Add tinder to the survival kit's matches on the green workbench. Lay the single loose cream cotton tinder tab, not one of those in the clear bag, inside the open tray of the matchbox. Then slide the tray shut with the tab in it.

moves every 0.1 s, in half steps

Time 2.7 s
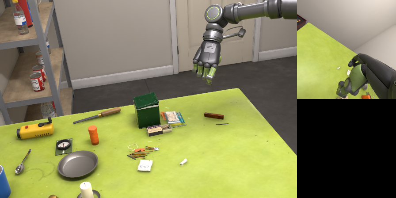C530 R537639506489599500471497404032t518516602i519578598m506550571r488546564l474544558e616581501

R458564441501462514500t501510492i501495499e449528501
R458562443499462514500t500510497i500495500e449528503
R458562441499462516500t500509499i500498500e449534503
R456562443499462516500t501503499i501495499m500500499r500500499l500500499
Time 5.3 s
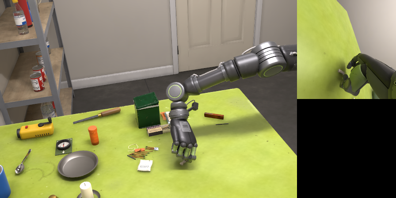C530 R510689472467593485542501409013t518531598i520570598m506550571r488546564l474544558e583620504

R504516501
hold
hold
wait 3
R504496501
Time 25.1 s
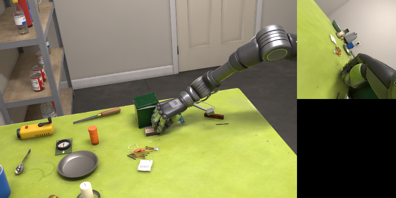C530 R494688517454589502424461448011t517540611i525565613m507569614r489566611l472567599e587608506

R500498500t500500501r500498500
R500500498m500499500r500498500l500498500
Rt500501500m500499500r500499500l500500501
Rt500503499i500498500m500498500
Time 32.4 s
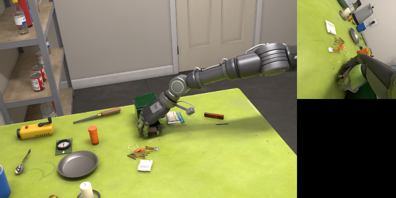C530 R486689514492596527406501466047t517520613i525580613m506586614r489587611l472581597e585619500

hold
hold
hold
hold
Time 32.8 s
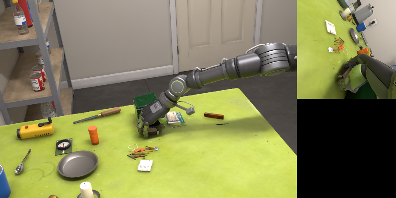C530 R486689514492596527406501466047t517520613i525580613m506586614r489587611l472581597e585619500

hold
hold
hold
hold
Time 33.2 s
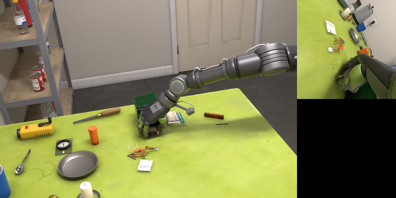C530 R486689514492596527406501466047t517520613i525580613m506586614r489587611l472581597e585619500

hold
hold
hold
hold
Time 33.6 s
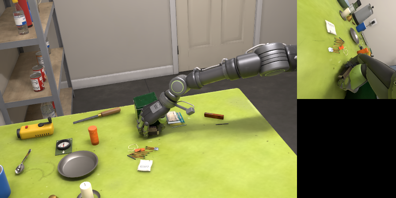C530 R486689514492596527406501466047t517520613i525580613m506586614r489587611l472581597e585619500

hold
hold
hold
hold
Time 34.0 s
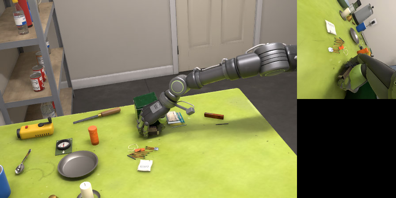C530 R486689514492596527406501466047t517520613i525580613m506586614r489587611l472581597e585619500

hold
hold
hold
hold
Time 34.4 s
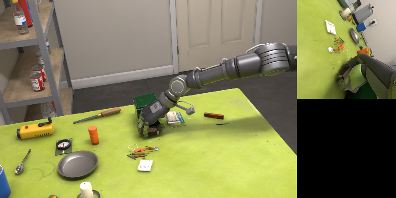C530 R486689514492596527406501466047t517520613i525580613m506586614r489587611l472581597e585619500

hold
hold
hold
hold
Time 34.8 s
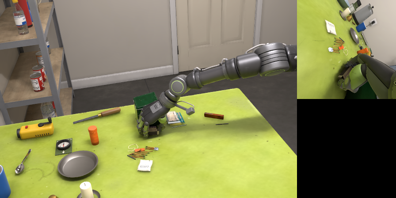C530 R486689514492596527406501466047t517520613i525580613m506586614r489587611l472581597e585619500

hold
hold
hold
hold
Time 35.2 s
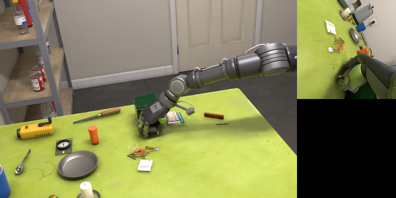C530 R486689514492596527406501466047t517520613i525580613m506586614r489587611l472581597e585619500

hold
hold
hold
Rt498513497m501494500
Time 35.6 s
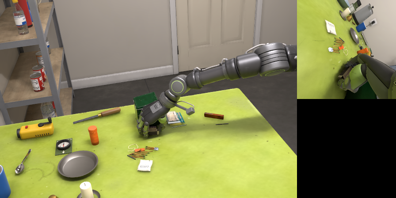C530 R486689514492596527406501466047t517520613i525580613m506586614r489587611l472581597e585619500

hold
hold
Rt500511498i499500500m500495500r500496500l500498501
Rt500505499i500500501m500498500r500498500l500500501
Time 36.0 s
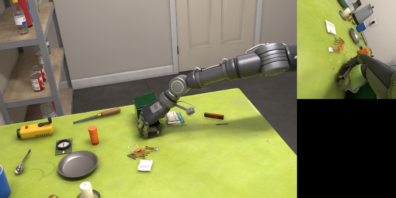C530 R486689514492596527406501466047t515520613i525580613m507586614r488587611l472581598e585619500

R502498498t501500500m500501500r500500501
Rt500499500i500501500r500501500l500503499
Rt500498500i500504499m500501500r500502500
Rt500498500i500506499m500502500r500502500
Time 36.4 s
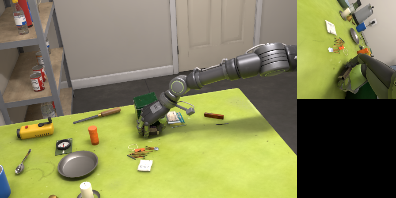C530 R486689514492596527406501466051t516517613i525580614m507588614r488589611l472581598e585619500

R502498500t500495500i500509499m500505500r500504500l500504499
Rt500490500i500512498m500509500r500505500l499510497
Ri500511498m500506500
Rm500501500l500506498
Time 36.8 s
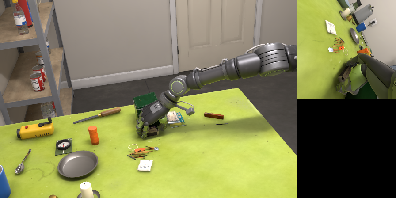C530 R486689514492596527406501466067t516509613i524588613m507595614r488594611l471589595e585619500

Rt501497500l500503498
Rl500502499
Rl500502499
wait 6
R500498498
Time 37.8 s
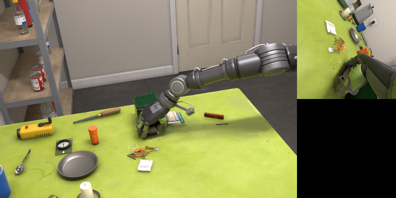C530 R486689514492596527406501466069t516506613i524589613m507594614r488594611l472590595e585619500

R498498498
R496498497
R496496497
R496496497
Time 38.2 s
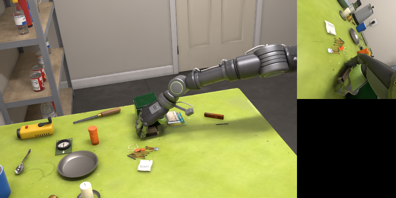C530 R485689514492596527406502466069t516506613i524589613m507594614r488594611l472590595e584620501

R498496498500502502500
R500498498497504506500
R500496498497508507500
R502496498497508507500
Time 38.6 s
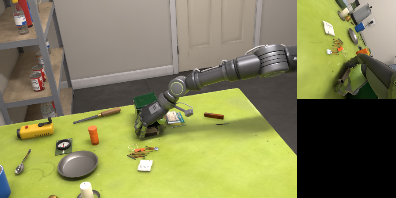C530 R484689513490596526405499469069t516506613i524589613m507594614r488594611l472590595e585620500

R502496500499508508500
hold
R502496500499502504500
hold
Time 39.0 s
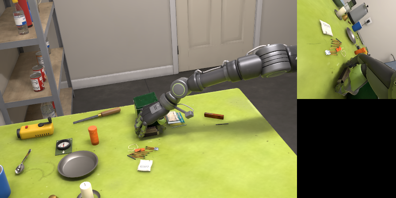C530 R484689513487596525404495472069t516506613i524589613m507594614r488594611l472590595e586619499

hold
hold
Rt500502500i501500500m500499500r500496500l500499500
Rt500507500i500498500m500498500
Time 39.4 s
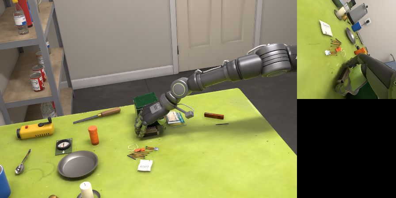C530 R484688513487596525404494472069t516507613i525589613m507594614r488593611l472589595e586619499

Rt500502500r500498500l500498501
Rt500501500r500496500
Rt500506500i500499500m500497500
Rt500501500i501503500m500498500r500498500
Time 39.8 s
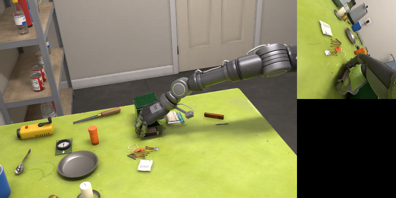C530 R484688513487596525404494472061t516511613i524583613m507591614r488588611l472587596e586619499

Rt500505500i501501500m500494500r500497500l500498501
hold
Rt500505500i500498500m500499500
Rt500509499i499493500m500499500r500494500l500495501
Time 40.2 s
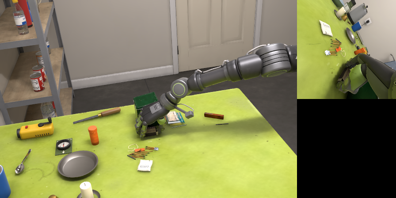C530 R484688513487596525404494472056t517514613i525583614m507588614r488586611l472585596e586619499

Rt501515498i499491500m500498500
Rt500510499i500495500l500497501
Rt500507499m500494500
Rt500501500i500504500m500496500
